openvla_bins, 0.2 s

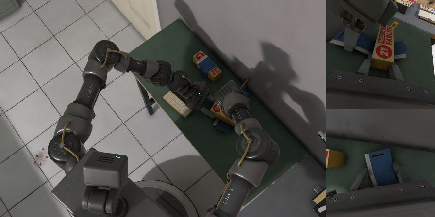R 306 -41 1456, 28 1 96, 86 45 -25, 69. L 218 6 1462, 78 57 27, -51 82 -26, 45. Base. Camera 1400, -9 -36 -93

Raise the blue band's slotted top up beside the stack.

125 129 121 147 138 122 152 128 128 128 128 128 128 90 128 128 128
